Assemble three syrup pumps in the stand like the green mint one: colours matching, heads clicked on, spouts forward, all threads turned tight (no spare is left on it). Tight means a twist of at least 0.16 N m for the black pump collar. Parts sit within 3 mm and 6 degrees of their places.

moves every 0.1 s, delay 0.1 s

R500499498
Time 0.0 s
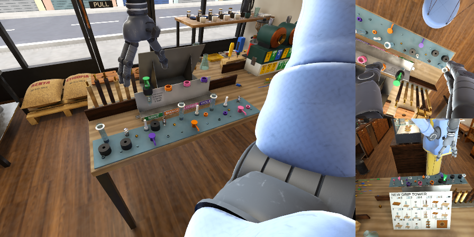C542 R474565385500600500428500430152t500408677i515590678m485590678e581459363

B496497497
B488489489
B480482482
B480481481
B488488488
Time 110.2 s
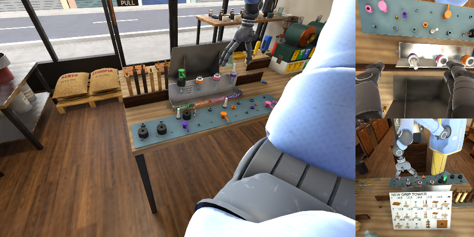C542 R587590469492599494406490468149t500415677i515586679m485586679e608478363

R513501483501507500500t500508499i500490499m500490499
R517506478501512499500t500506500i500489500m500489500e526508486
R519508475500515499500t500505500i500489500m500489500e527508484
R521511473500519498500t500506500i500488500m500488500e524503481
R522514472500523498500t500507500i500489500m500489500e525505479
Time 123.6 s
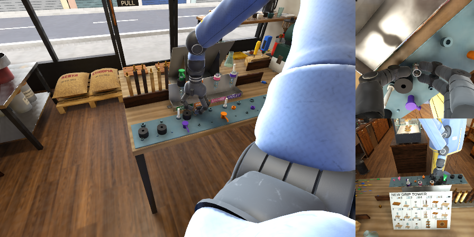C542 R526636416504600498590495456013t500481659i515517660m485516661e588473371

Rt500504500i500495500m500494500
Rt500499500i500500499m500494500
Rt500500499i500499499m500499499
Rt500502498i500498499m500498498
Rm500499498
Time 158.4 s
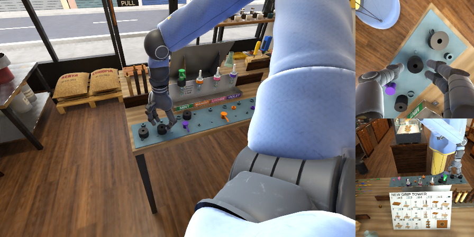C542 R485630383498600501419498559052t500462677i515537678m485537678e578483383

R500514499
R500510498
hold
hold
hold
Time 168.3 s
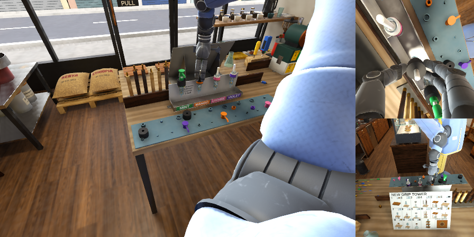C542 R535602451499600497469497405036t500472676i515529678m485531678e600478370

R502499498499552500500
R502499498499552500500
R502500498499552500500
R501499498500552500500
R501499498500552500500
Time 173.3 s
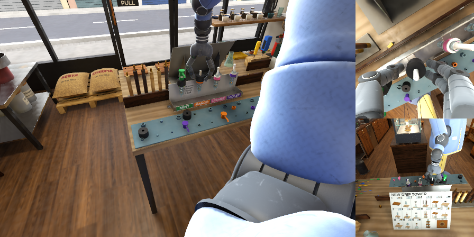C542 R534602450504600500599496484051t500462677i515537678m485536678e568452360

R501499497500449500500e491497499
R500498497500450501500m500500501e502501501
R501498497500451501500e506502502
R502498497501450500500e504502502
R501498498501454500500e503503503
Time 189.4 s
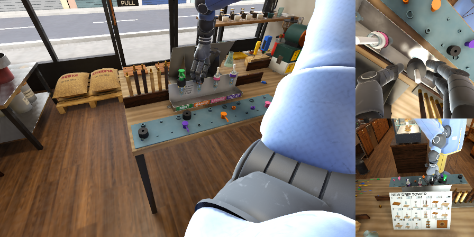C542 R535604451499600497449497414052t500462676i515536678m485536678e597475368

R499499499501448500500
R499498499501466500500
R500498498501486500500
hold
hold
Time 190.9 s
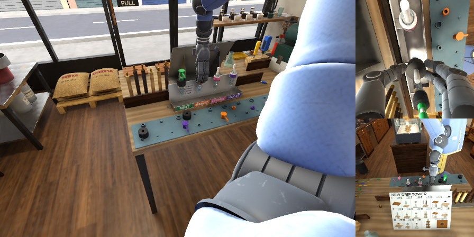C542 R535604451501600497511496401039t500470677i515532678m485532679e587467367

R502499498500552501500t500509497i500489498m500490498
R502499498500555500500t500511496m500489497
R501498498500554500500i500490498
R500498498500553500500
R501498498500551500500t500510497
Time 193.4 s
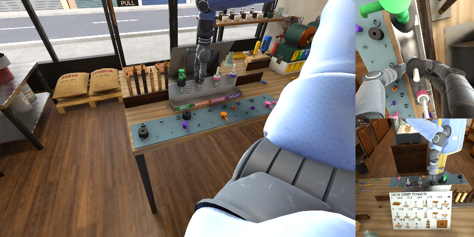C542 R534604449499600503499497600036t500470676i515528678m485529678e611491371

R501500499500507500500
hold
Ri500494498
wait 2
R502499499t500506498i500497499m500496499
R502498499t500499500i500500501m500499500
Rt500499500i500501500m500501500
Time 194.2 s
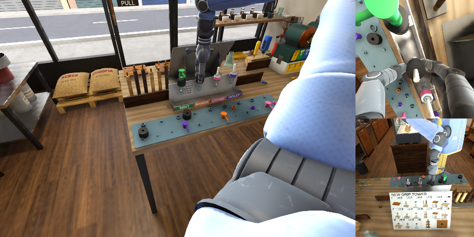C542 R534604450499600503507497600037t500470676i515528678m485530678e611491371

Rt500498500i500502500m500503500
Rt500497500i500503499m500505500
Rt500496500i500505500
Ri500505500m500503500
R499498498
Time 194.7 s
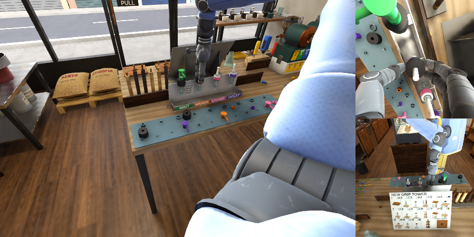C542 R535604449499600503507497600046t500465677i515532678m485534678e611491371

hold
hold
R500489498t500499500i500501500m500501500
R500478498e497489496
R497466496500499500500m500501500e490472489
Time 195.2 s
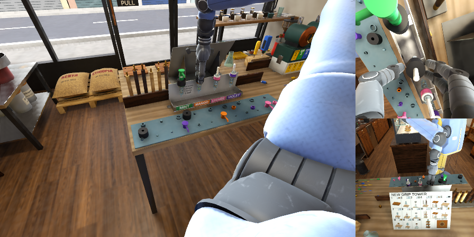C542 R535603449500600503507497600050t500463677i515536678m485535678e611490370

R494459492500497500500m500501500e486465485
R485459483500491500500e487470486
R475466474500485500500e490478489
R466476465500480500500e490482492
R460485458500476500500
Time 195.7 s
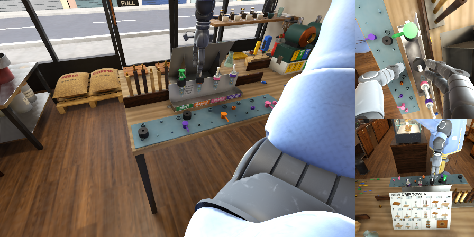C542 R529585443499600503495496600051t500462677i515536678m485536678e606475363

R457493455500473500500
R457499454499471500500
R458505455499470500500e486498507
R458509456499469500500e485500509
R458513456499467500500e481499510
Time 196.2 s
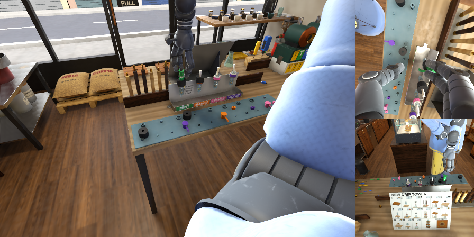C542 R507582422499600503449497586051t500462677i515536678m485536678e599468361

R458516456499467500500e477496510
R458519456500467501500e474496510
R459522457500468501500
R460525458499469501500
R462529461499471501500
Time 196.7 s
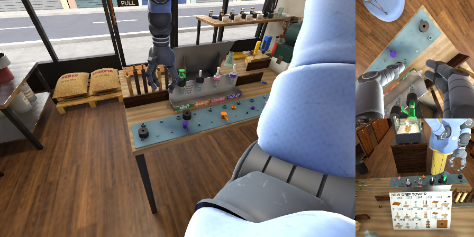C542 R485592400499600502410498543051t500462677i515536678m485536678e584463365

R464534463499473501500
R467538466500476501500
R473541471500481501500
R478542477500486501500
R486538485499493501500e483532529
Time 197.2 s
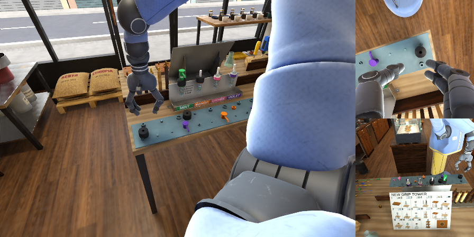C542 R468610382499600501400499499051t500462677i515536678m485536678e561464373

R493532492e499544534
R498523497e507540528
R500515498e505527518
R499506498e504515510
hold
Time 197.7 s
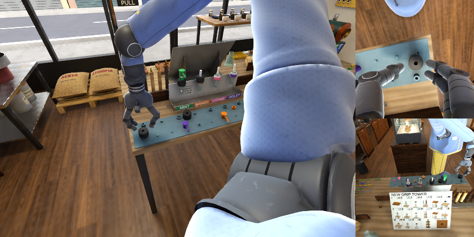C542 R464626378498600499400498493051t500462677i515536678m485536678e556479385

R499499499
hold
R500499499
hold
hold
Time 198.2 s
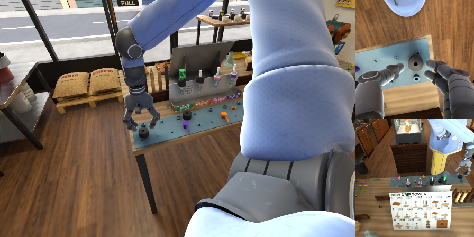C542 R464626378498600500400498493051t500462677i515536678m485536678e557480386

R500505498
R500512498
R500517498
R500517499
R500514499
R500509498
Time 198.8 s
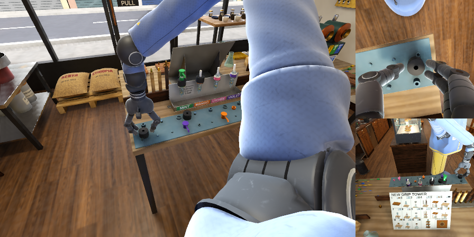C542 R464633378498600500400498493051t500462677i515536678m485536678e554483388

R500504498
hold
hold
hold
Rt500505500i500495500m500495500
hold
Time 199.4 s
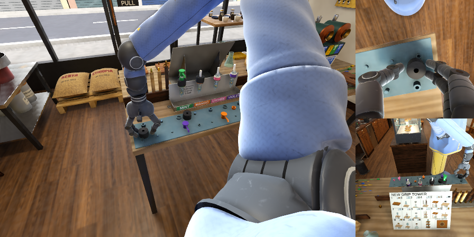C542 R464636378498600500400498493051t500463677i515536678m485536678e553485389

Rt500505500i500495500m500495500
Rt500505500i500495500m500495500
Rt500505500i500495500m500495500
Rt500501500i500495500m500499500
Rt500504499i500498499m500498499
Rt500508497i500495498m500495498
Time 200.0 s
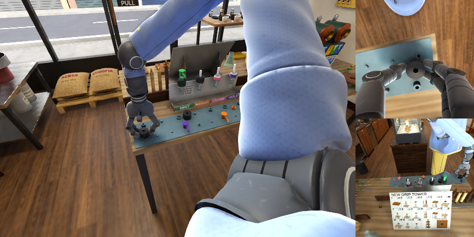C542 R464636378498600500400498493038t500469677i515529678m485530678e553485389

Rt500512496i500493498m500492498
hold
R500494499i500492498m500492498
R500486499
R502475501
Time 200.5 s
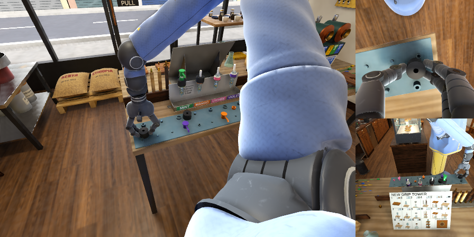C542 R464635378498600500400498493036t500470676i515529678m485529678e553484389

R506464504501499500500
R514455510500498500500
R523451517500498500500
R530452524500497500500
R535456529500497499500e551498484
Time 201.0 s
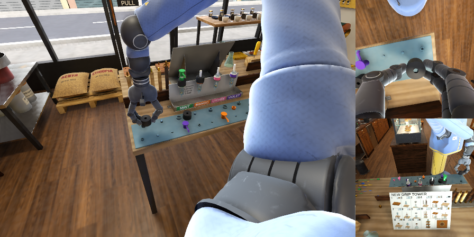C542 R470617382498600500400498491036t500470676i515529678m485529678e568477382

R539461532500496499500
R541465534500496499500
R543468535501496499500
R544471536501496499500
R545474538501496498500
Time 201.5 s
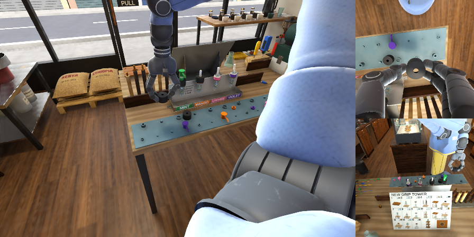C542 R489597399497600499401497484036t500470676i515529678m485529678e594478372

R546477538501496498500e524497483
R546478539501496498500e517487479
R546480538501496499500e510480477
R548481539501496499500e504476477
R549483540501496498500e503484483
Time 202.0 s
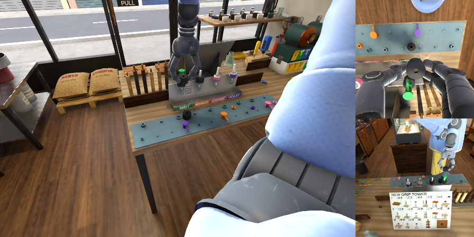C542 R513586419497600499403496477036t500470676i515529678m485529678e607475362

R549485540501496498500e504493490
R549488541501496499500e503498495
R549490541501496499500
R550492540501497499500
R547496538501498498500
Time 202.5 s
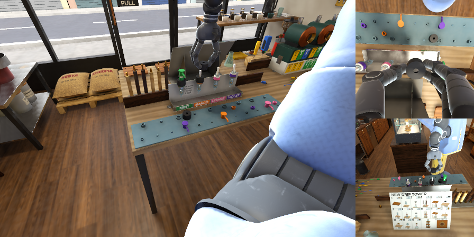C542 R538579440497600498405496470036t500470676i515529678m485529678e609470356

R544500536
R538505531501499499500
R529511523
R518514513
R508513505
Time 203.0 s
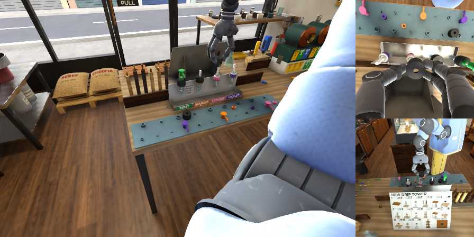C542 R559581457497600498406496467036t500470676i515529678m485529678e608472358

R502509500
R500503498501500499500
hold
hold
hold
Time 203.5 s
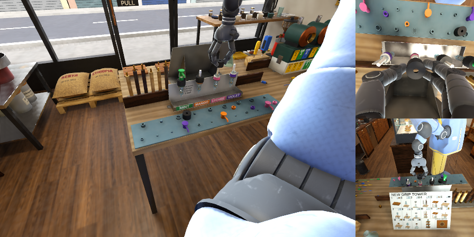C542 R561586459498600499405498467036t500470676i515529678m485529678e609474360

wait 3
R498506499
R498514499500500501500
R499518499
R500515499
R499509498500500500500
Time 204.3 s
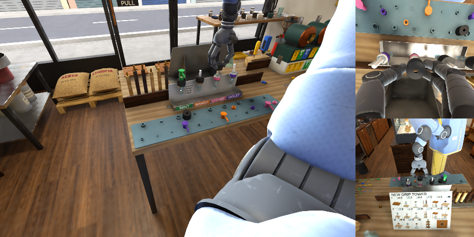C542 R561591459497600499405497467036t500470676i515529678m485529678e610477361

R499505498
R500504498
R500504498
hold
hold
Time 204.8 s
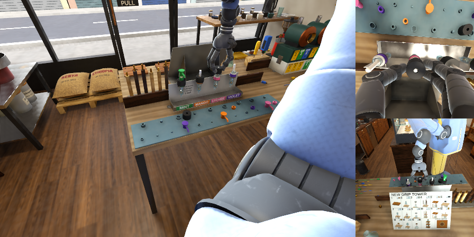C542 R560595459497600499405497467036t500470676i515529678m485529678e611480363

hold
hold
hold
R500500499500479500500
R500501500500458500500e478484503
R499500500500449499500
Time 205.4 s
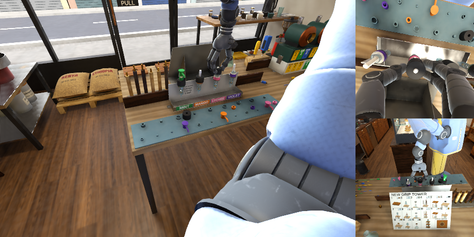C542 R560596459497600498413497450036t500470676i515529678m485529678e610479363

R499499499501448500500
R499500499501449500500
R500501499501449500500
R499501499501448500500
R499500499501448500500
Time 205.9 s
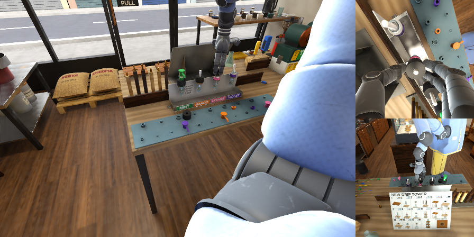C542 R560597460500600497488497401036t500470676i515529678m485529678e596467362

R499500498501448500500
R499500498500448500500
R499500498500449500500
R499500498501449500500
R499500497501449501500
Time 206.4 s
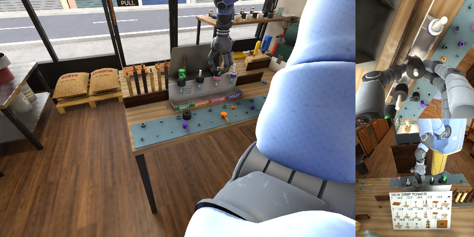C542 R560598460503600498574496432036t500470676i515529678m485529678e583458361

R500500496501449500500
R500501497501449500500
R499500497500449500500
R500501497500448500500
R501500497501448500500e481497502
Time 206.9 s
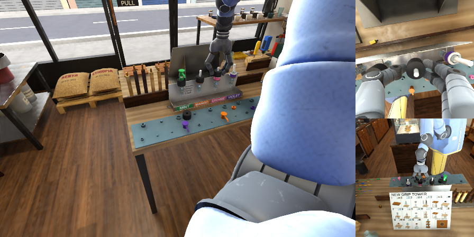C542 R559600459503600501598497519036t500470676i515529678m485529678e570451358

R501500497501449501500e493500503
R501500497500452500500e502504504
R501502498500469500500
R501504498e510509507
Re509508507
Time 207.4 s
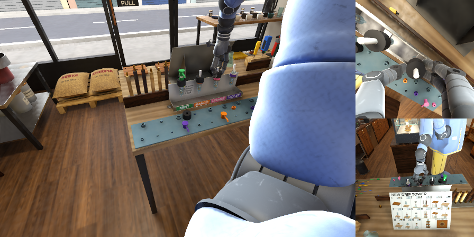C542 R560601459501600503560497580036t500471676i515529678m485529678e566450357

hold
Rt500509498i500492498
hold
hold
R499501500500523500500
R500501500500545500500
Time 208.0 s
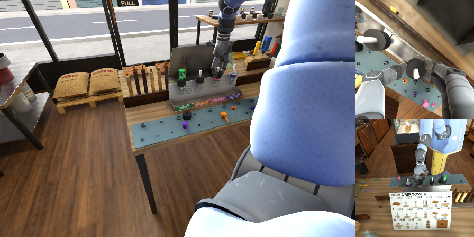C542 R560601459501600503562497579036t500471676i515529678m485529678e568450358

R500501501500556500500
R500500501500556500500
R499500501500558500500
R500501501500557500500
R500500501500558500500
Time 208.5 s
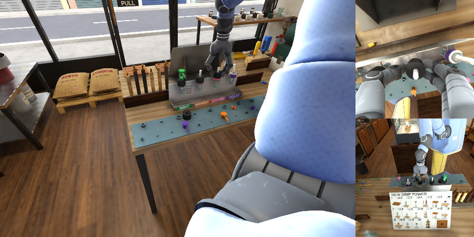C542 R560602460503600500600497492036t500470676i515528677m485529677e580456360

R500500501500557500500
R500500501500557500500
R501500501500557500500
R501500501499557500500
R501500500499558500500
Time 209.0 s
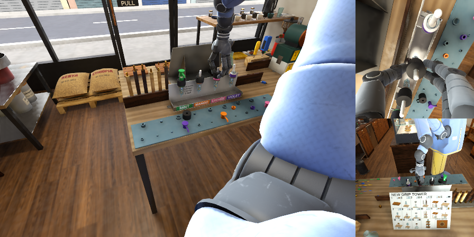C542 R560602460502600498547497412036t500471676i515529678m485530678e593466363

R501500500500558500500
R501500500500557500500
R501500499500555500500i500490498m500490498
R501500499500554500500
R501500499500555500500
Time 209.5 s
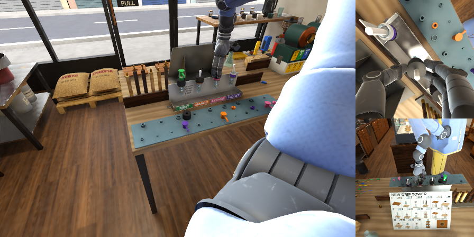C542 R561602460499600497452497412036t500472676i515530678m485531678e606479366

R501500499499555500500
R500500499499554500500
R500500499500552500500
R500499499500553500500
R500500499500552500500
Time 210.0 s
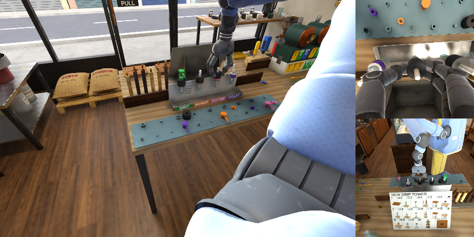C542 R561602459497600499401497488036t500472676i515530678m485530678e617491367

R500500499500552500500
R500499499500553500500e509519503
R500500499500553501500
R500500500500552501500
R500499499500552500500e503513505
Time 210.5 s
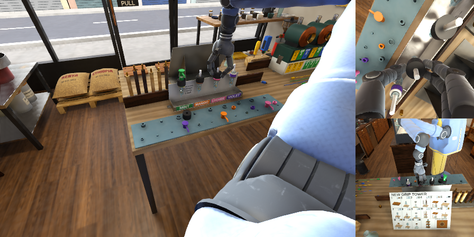C542 R561602459497600502430497571036t500470676i515528678m485529678e623501367

R500499500500550500500e497498502
R499500499500547500500
R500499499500547500500i500494498m500494499
R500500499500549500500e501511505
R500500499500544500500
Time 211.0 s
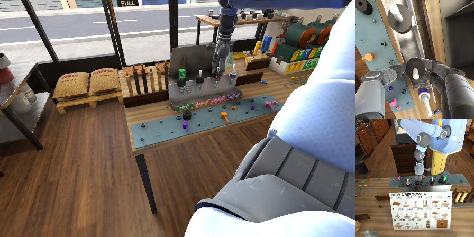C542 R560602459500600502509498600036t500469676i515527678m485528678e624503368

R500499499501526500500
hold
hold
Rt500509498e498499501
R500500498500500500500t500504499i500498499m500498499e496493499
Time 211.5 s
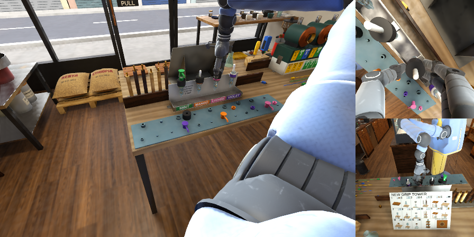C542 R560602459500600503539497592036t500469676i515527678m485528678e624505369

R500500498500499500500t500499500i500501500m500501500e495491499
R500499498500495500500t500498500i500502500m500502500e496491499
R501499498501479500500t500497500i500503500m500503500e497491498
R501499498501462500500t500496500i500504500m500504500
R502498498501452500500t500494500i500506500m500506500
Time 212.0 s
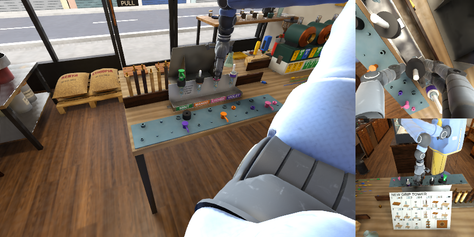C542 R560603458500600503519497598042t500466676i515531678m485531678e622499367

R502497498500451500500t500496500
R501498498500449500500
R501498499501449500500e489484499
R501498500501449500500
R501497500501449500500
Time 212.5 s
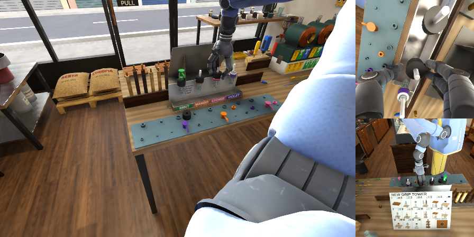C542 R561603459497600502434497575052t500462676i515536678m485536678e619491365

R501498500500448500500
R500498500500448500500
R500499500501448500500
R500497500501448500500e478480501
R500498499501446500500
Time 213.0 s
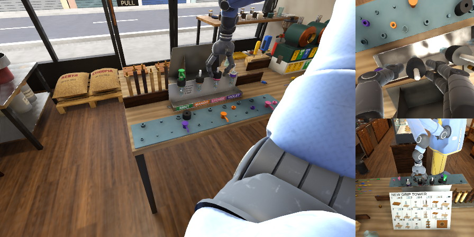C542 R561603459497600499400497492052t500462676i515536678m485537678e611481364

R499497499501448500500e479487504
R499498499501453500500
R500498500501455500500
R499499500500451500500
R498498499500446500500
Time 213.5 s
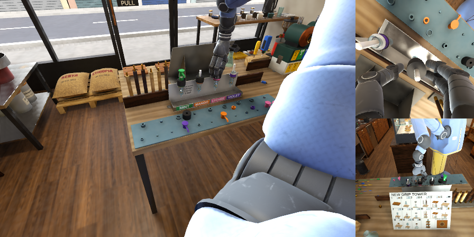C542 R561603460499600497444497417052t500462676i515536678m485537678e600471363

R498498499501443500500
R498497498501444500500
R499498497501443500500
R499498498501443500500
R499498498501443500500
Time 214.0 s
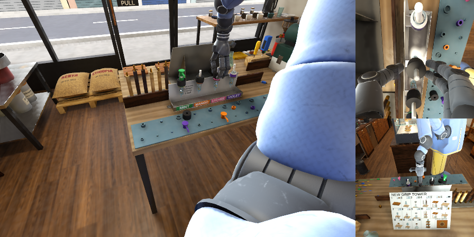C542 R560602460502600497542497409052t500462676i515536678m485537678e585461362

R498498497501443500500e468487500
R499498497500444500500
R500498497500444500500
R500498497500447501500
R500498496501449501500e486497501
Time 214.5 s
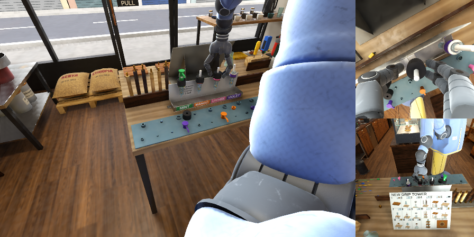C542 R560603459504600500599496489052t500462676i515536678m485537678e568452360

R501498497501451500500e497501501
R501498498501450500500e503503502
R501498498500451500500e504504503
R501498497500451500500e504503503
R501498497500456500500e503504504
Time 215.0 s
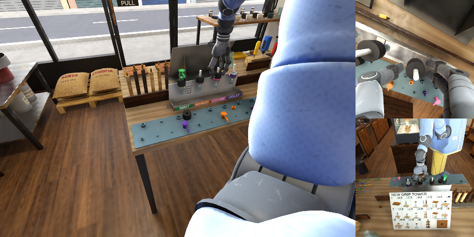C542 R560602459502600503571497571052t500462676i515536678m485537678e564450358

R500498498500474500500
hold
hold
Rt500501500i500499500m500499500
R500498498500501500500t500505500i500495500m500495500
R500498498500502500500
